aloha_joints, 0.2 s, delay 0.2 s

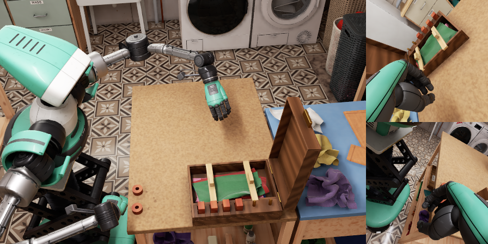R joints 122 104 -107 130 125 -86 -59, 283 -286 83, -20 0 -98, -1 100 0, 26, tips 15 27 125, 21 67 126, 4 68 125, -13 67 121, -28 70 109. L joints 102 48 -80 83 109 -62 -52, 626 153 142, 25 -1 -97, -19 98 -6, 4, tips 15 -38 125, 21 -56 125, 4 -56 125, -12 -57 121, -27 -59 109. Torso joints 177. Base. Camera 628 -936 1171, -9 71 -70, 100 9 -4
[1.781, 0.837, -1.396, 1.441, 1.907, -1.088, -0.914, 0.04, 0.015, -0.038, 0.125, 0.021, -0.056, 0.125, 0.004, -0.056, 0.125, -0.012, -0.057, 0.121, -0.027, -0.059, 0.109, 2.124, 1.817, -1.860, 2.276, 2.189, -1.509, -1.031, 0.27, 0.015, 0.027, 0.125, 0.021, 0.067, 0.126, 0.004, 0.068, 0.125, -0.013, 0.067, 0.121, -0.028, 0.070, 0.109, 0.177, 0.000, 0.000, 0.000]

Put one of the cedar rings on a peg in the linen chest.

[1.799, 0.701, -1.419, 1.344, 1.933, -1.096, -0.956, 0.04, 0.015, -0.037, 0.125, 0.021, -0.057, 0.125, 0.004, -0.057, 0.125, -0.012, -0.057, 0.122, -0.027, -0.060, 0.109, 2.124, 1.817, -1.861, 2.276, 2.189, -1.509, -1.032, 0.27, 0.014, 0.026, 0.125, 0.021, 0.068, 0.126, 0.004, 0.068, 0.125, -0.013, 0.067, 0.121, -0.028, 0.070, 0.109, 0.177, 0.000, 0.000, 0.068]
